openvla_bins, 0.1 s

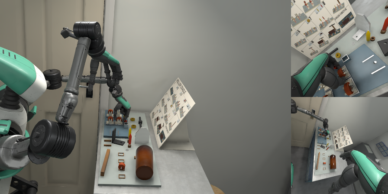R -154 -46 1048, -10 93 34, 49 -25 84, 96, tips 15 -12 123, 21 106 124, 4 106 125, -13 107 122, -28 104 102. L -145 122 1695, -34 88 33, -93 -28 -22, 17, tips 16 -23 124, 15 -66 125, 7 -45 63, -10 -43 56, -22 -42 51. Base. Camera 1648, 10 -93 -35

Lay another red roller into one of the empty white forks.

128 128 128 128 128 128 255 128 128 128 128 128 128 128 128 128 128 128 128 128 128 128 128 128 128 128 128 128 53 128 129 128 128 127 128 128 128 128 128 128 128 128 128 128 128 128 128
